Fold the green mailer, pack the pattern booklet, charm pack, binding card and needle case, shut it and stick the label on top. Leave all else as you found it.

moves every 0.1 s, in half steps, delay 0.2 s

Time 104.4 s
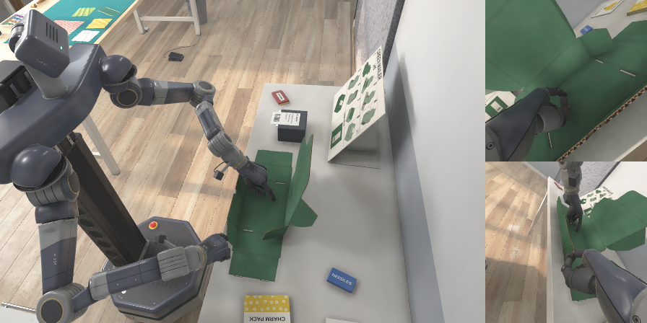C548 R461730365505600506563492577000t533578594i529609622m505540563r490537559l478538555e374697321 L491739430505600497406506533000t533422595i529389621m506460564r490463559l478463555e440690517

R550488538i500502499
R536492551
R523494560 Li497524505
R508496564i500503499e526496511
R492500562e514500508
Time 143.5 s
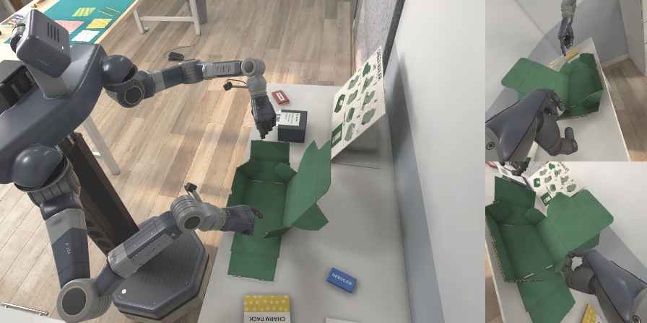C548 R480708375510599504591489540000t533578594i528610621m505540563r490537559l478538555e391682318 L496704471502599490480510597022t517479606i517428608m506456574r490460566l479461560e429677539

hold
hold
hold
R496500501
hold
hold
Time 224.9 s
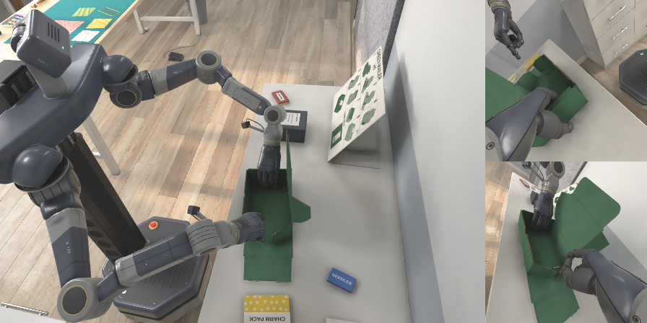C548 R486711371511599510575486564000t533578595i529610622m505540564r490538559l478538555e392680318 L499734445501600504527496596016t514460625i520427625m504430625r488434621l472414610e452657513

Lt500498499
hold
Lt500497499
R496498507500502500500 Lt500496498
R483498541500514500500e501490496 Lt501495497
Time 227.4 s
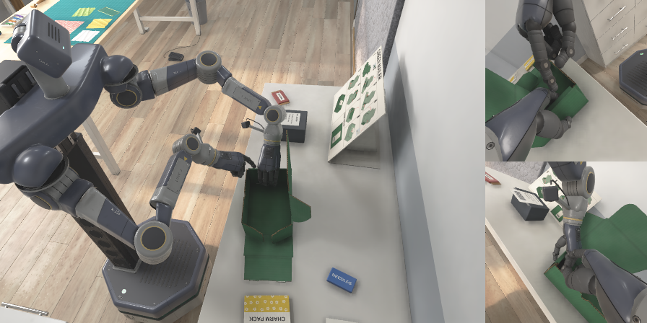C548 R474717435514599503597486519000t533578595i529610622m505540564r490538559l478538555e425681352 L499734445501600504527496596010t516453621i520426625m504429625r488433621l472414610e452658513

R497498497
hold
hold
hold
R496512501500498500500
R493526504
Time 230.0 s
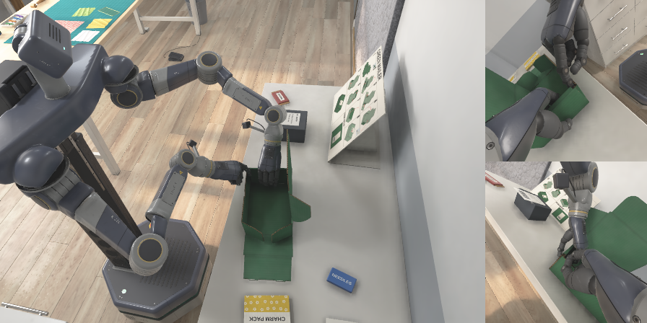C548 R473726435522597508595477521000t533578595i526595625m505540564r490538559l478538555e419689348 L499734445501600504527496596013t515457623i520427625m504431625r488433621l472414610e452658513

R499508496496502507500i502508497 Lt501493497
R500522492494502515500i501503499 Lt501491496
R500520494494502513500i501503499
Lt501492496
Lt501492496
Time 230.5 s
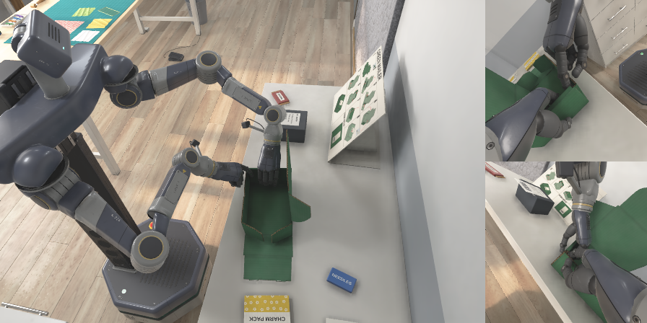C548 R472729434514599504597486520000t533578595i529609622m505540564r490538559l478538555e421688350 L499734445501600504527496596011t515454622i520426625m504430625r488433621l472414610e452658513

Ri500501500
Lt500497499
Lt502487494
Ri500501499
hold
Lt502489495i500502500
hold
Lr500502500
Ri501501500
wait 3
Ri502502499
L497498497
hold
hold
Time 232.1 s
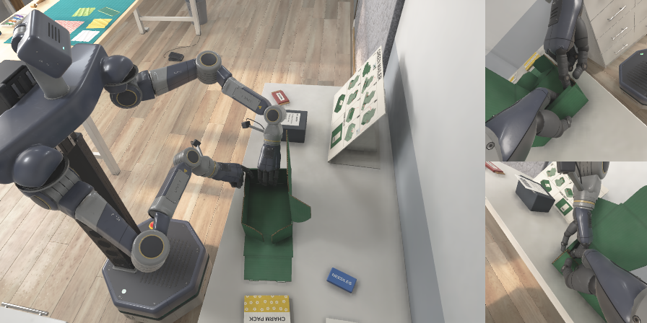C548 R472729434513599503597486520000t533578595i528610621m505540564r490538559l478538555e421688350 L499734445501600504527496596010t516452621i520425625m504429626r488433621l472414610e452658513

R500486494
R503472488
R505458491e508474492
R502452499i499499500e515470500
R501460511i499499501
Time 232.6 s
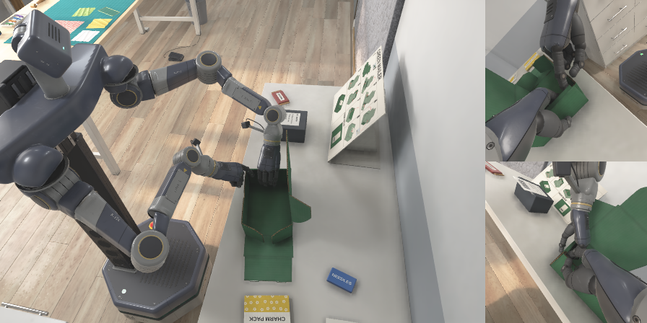C548 R473726433514599503597486520000t533578595i530611621m505540564r490538559l478538555e421687349 L499734445501600504527496596010t516452621i520425626m504429626r488433621l472414610e452658513

R501476519
R500488515 L498498501
hold
hold
hold
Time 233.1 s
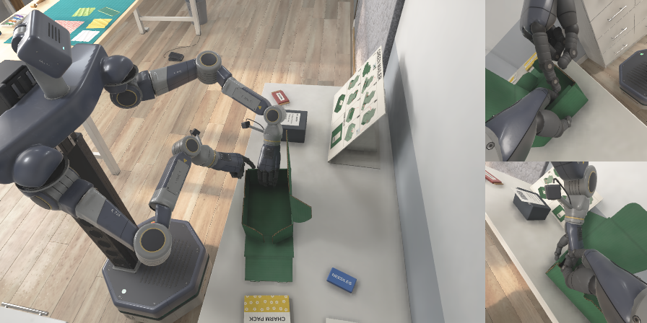C548 R474718435513599503597486520000t533578595i529610622m505540564r490538559l478538555e424682351 L499734445501600504527496596010t516452621i520425626m504429626r488433621l472414610e452658513

R497508497500498500500
R497518497
R495522497500498500500
R495520497
R495520497
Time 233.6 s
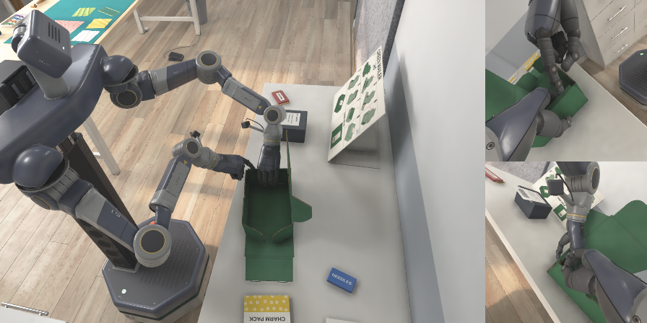C548 R473721435513599504597486521000t533578595i529611621m505540564r490538559l478538555e423684351 L499734445501600504527496596010t516452621i520425626m504429626r488433622l472414610e452658513

R493524496
R495528497i499496501
R495530497i499493502e498504499
R495534495496500507500e498502499
R498536493i499491504
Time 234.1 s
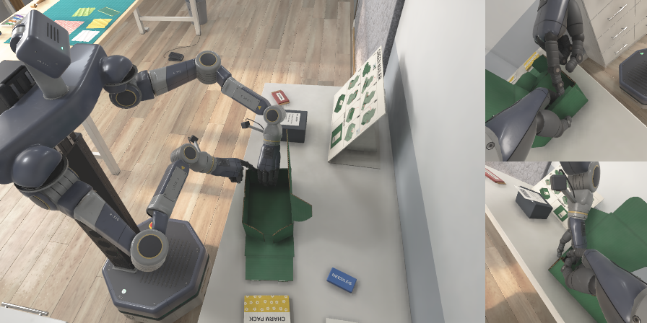C548 R472723435517598505596482521000t533578595i529618618m505540564r490538559l478538555e421686349 L499734445501600504527496596010t516452621i520425626m504429626r488433622l472414610e452658513

R498538493i499488505
R498540493i498485507
R499538496i497482508
Ri496479510
Ri496477510
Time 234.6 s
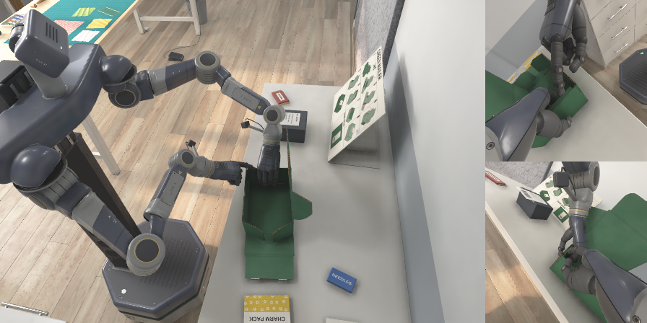C548 R472726434521598507595478522000t533578595i532625613m505540564r490538559l478538555e419688347 L499734445501600504527495596010t516452621i520425626m504429626r488433622l472414610e452658512

Ri496475511
Ri495474511 Lt500505501i501504499r500501500l500503500
Ri495472512 Lt501492496i500511498m500506498r500502499l500511500
Ri495470512 Lt503479489i500517496m500509497r500504499l500516500
Ri494468512 Lt504472484i500517496m500508497r500504499
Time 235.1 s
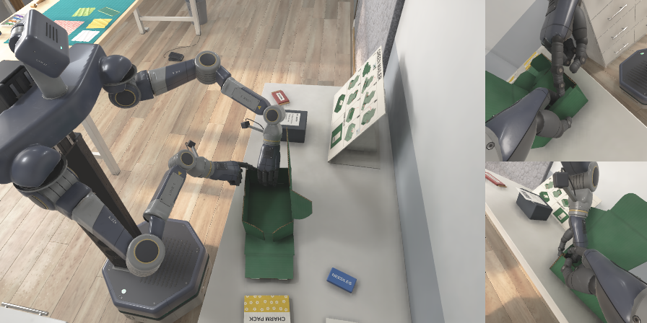C548 R472725434521597508595477522000t533578595i531624614m505540564r490538559l478538555e419689347 L499734445501600504527496596012t516455622i521426625m504430626r488433622l473417610e452658512

Ri494468511
Ri495467511
Ri496465511 Lm501508498r500503499
Ri496464511 Ll500501500
Ri496463511
R495536495i495463510
Ri495463510
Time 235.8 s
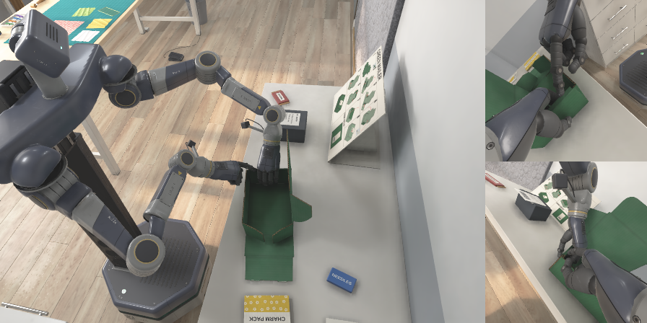C548 R472725434522597508595477522000t533578595i530621616m505540564r490538559l478538555e419688347 L499734445501600504527496596008t516453621i521428625m504431625r487435621l472432610e452658512

Ri495462510
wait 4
R493542494 L498502499t503478487i500515496m500507497
R493548494 L498504499t503479489i500514497m500507498
R491552494 L498506499t502481490i500513497m500506498
R491554494 L500508500i500512497
R493558494 L500512500m500505498
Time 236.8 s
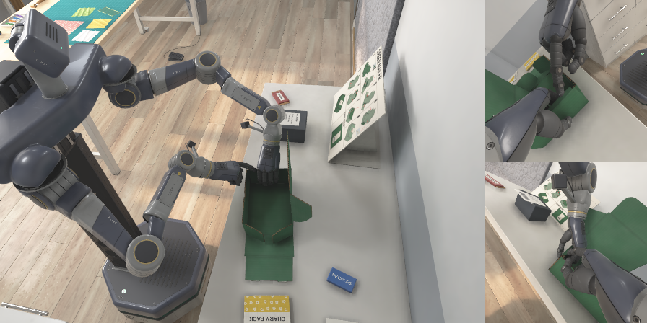C548 R472725434523597509595475521000t533578595i530622616m505540564r490538559l478538555e418689347 L499734445501600504527496596008t516453622i521428625m504431625r487435621l472432610e452658512

R494560492 Lt502482490r501502500
L500514500t502482491i500511498
hold
Ri495457513 L499512502i499510498m501504499
hold
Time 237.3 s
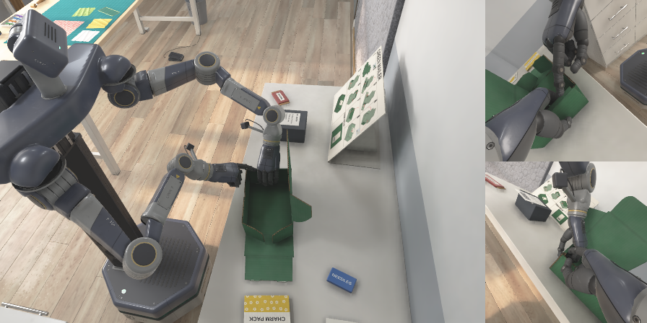C548 R472727434525596509594474521000t533578595i530625613m505540564r490538559l478538555e417691346 L499734445502600503527496596008t516453621i521429625m504432625r488435621l472432610e452659512

hold
R499532498 L498508499t503479489i500512498m500505499r500503499
R502514501e531470523 L498504499t503478488i500513497m500506499
R503498503e534464521 L500502500
R501490502e529468522 L498498501
R498480501i495464507e524470519 L498496501
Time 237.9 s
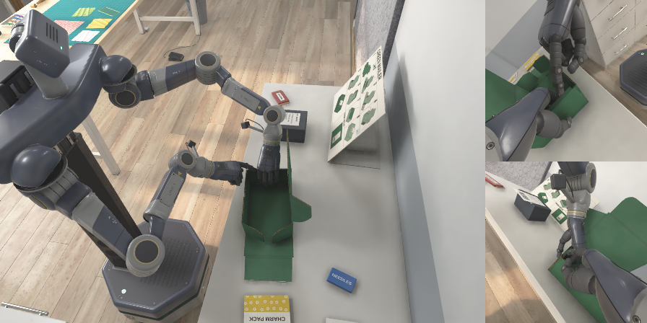C548 R473724434521597507595478521000t533578595i530616619m505540564r490538559l478538555e420687348 L499734445501600503527496596008t516453621i520429625m504432625r488435621l472432610e452658512

R494476500i496467505e519472513
R498478501i500499500 Li500512497m500507497l500501500
Ri501509499 L498496499
Ri503518498
Ri502517497
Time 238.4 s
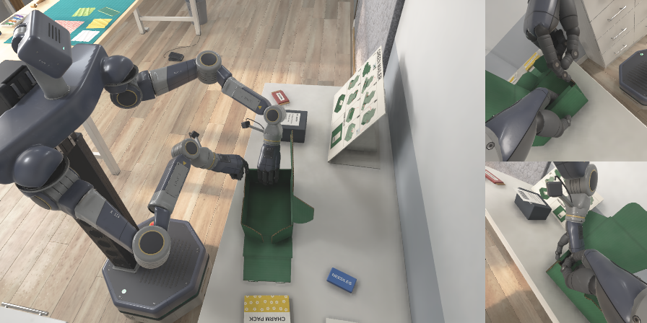C548 R473719435514599504597486522000t533577595i526587626m505540564r490538559l478538555e423682350 L499734445501600504527496596004t517450620i520430625m504433625r488436621l472432610e452658513

Ri502515496
hold
hold
L498500499t501487493i500509498m501505498r500502500
Lt500491496i500507499m501504499r500501500
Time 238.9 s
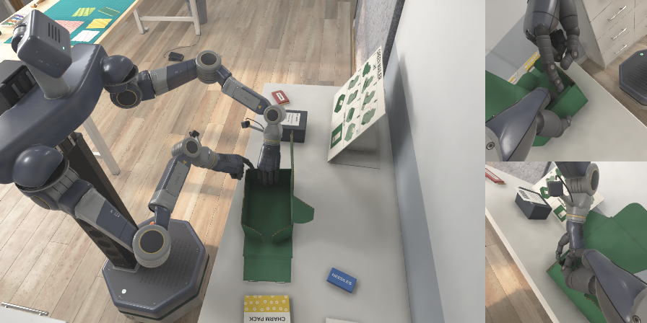C548 R473719435513599503597486522000t533578595i529609621m505540564r490538559l478538555e424682350 L499733445501600504527496596004t517450620i520430625m504433625r488436621l472433610e452657513

Lt499494497i500505499m500503499
L498500499t499496498i501504499m500502499
L498502499t499497499i501503499
Lt499497499i500502500
Lt499498499i500501500m500501500
Lt499498499r499500500
hold
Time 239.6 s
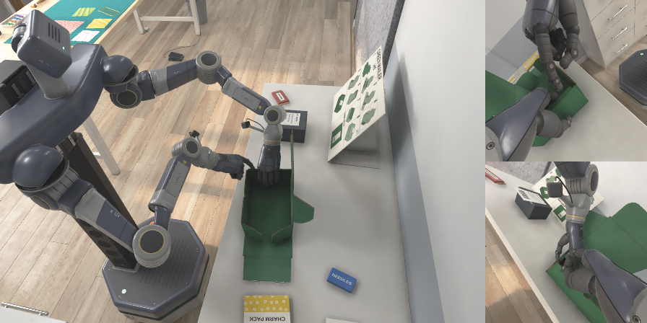C548 R473719435513599503597486522000t533578595i529610621m505540564r490538559l478538555e424682350 L499734445501600504527496596007t516452621i521429625m504432625r487436621l472433610e452658513

Lt499498500
R498500499 Lt499499500
R498508501500502500500 Lr501500500
R499518504500504500500 Lt499498499
R498522501
R496520499
R495524497 Lt500498499
R495528495
